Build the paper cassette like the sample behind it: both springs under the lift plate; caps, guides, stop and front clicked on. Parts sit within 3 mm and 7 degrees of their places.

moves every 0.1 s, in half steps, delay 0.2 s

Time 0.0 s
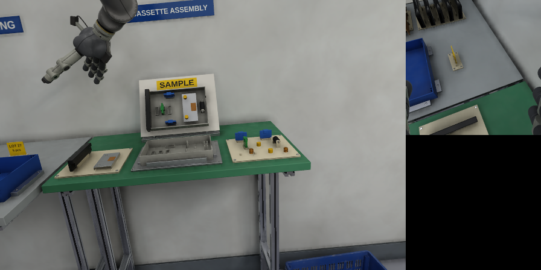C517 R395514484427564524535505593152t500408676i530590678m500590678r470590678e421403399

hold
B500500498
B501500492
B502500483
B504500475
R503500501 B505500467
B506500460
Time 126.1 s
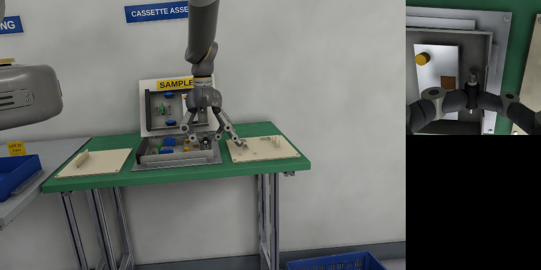C517 R496574470497600500600503504010t500481658i530595676m500514660r470603673e499444392

R500510500
R500510500
R500508500
hold
hold
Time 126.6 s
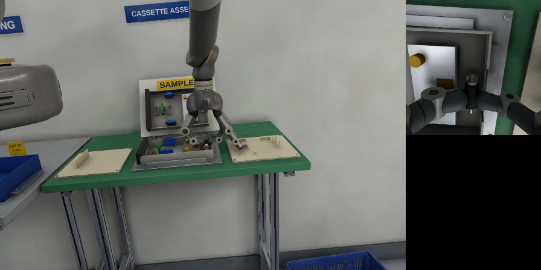C517 R497577470497600500600503504010t500481658i530595676m500514660r470603673e500446392

hold
Rt500503498m500493496r500503498
Rt500501500m500499500r500501500
Rt500499500m500501500
Rt500497500m500503500
Rt500496500m500504500
Rt500495500m500505500
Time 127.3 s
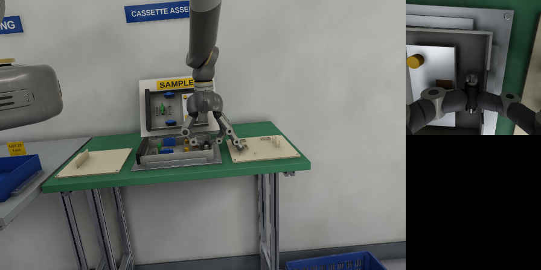C517 R497577470497600500600503504011t500480658i530595676m500515660r470603673e500446392

Rt500498500i500513493m500505500r500509494
Ri500519489r500513491
Ri500520488r500516488
Ri500517488
Ri500512491r500509493
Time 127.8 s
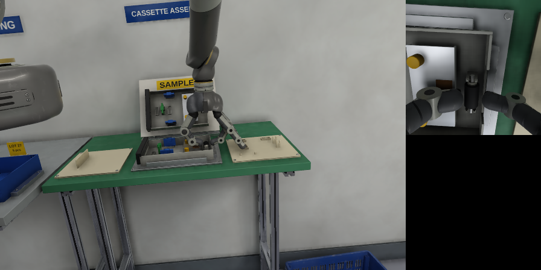C517 R497577470497600500600503504021t500476658i530608669m500521660r470613667e500446392

Ri500508493
Rr500503497
Ri500502498
Ri500502499r500503497
R500492500r500503497
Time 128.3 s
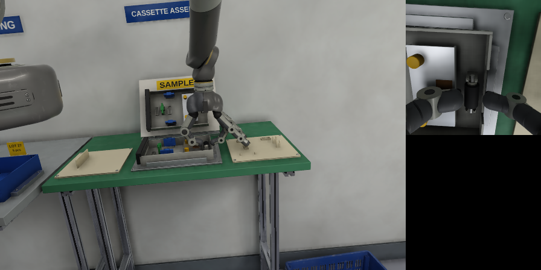C517 R497577470497600500600503504022t500476658i530623658m500521660r470622660e500446392

R500476500
R501454497502498499500
R501430493506500499500r500503497
R503416485512500501500t500494500m500507500
R504414473521500501500t500486501m500515502r500503497
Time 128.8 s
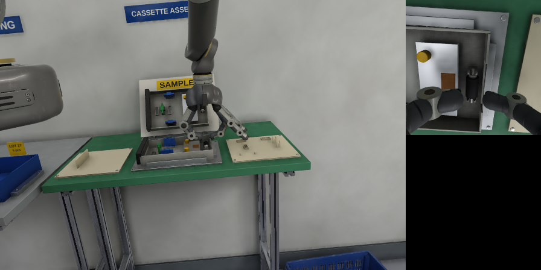C517 R497570469498600501600502504022t500476658i530625657m500521660r470620661e499443391

R506426463530500501500t500484508m500523515r500503497
R506444459535500502500t500480516m500515514r500503497
R506458459535500502500m500511512r500503497
R507470461535502502500r500503497
R507476461535502502500
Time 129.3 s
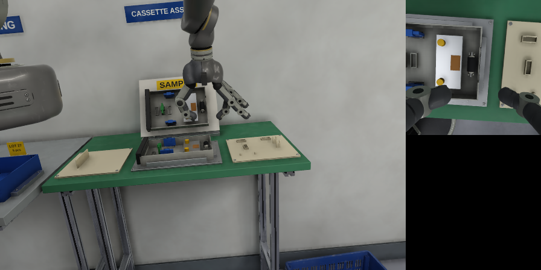C517 R498551462498597522600501505058t500461665i530625657m500542672r470618663e497427366

R505482462534500501500r500505496
R505486466531500500500
R503490476523500502500
R503494483514500502500r500505496
R501498493507500501500r500505496
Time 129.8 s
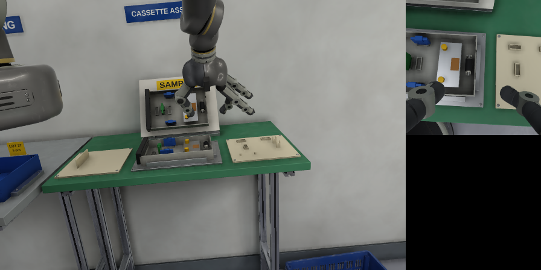C517 R499544452498585553600500504071t500451675i530625657m500545677r470619662e495427337

hold
hold
hold
hold
hold
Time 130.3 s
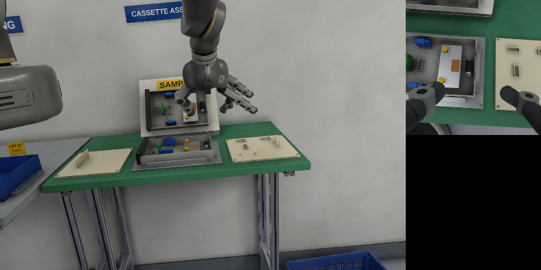C517 R499543451498582557600500504070t500452674i530625657m500545677r470624657e494430330

hold
hold
hold
hold
hold
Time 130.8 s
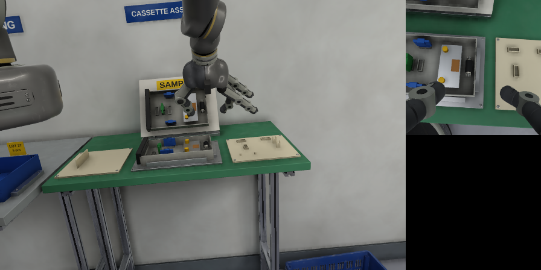C517 R499543451498582557600500504070t500452674i530625657m500545677r470625657e494430330

hold
hold
hold
hold
hold
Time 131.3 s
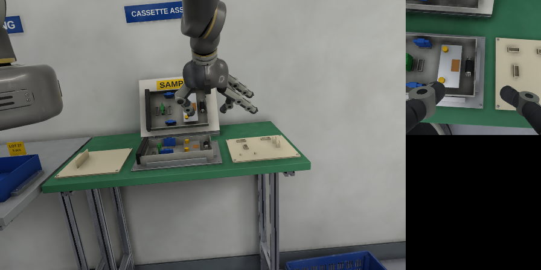C517 R499543451498582557600500504070t500452674i530625657m500545677r470625657e494430330

done
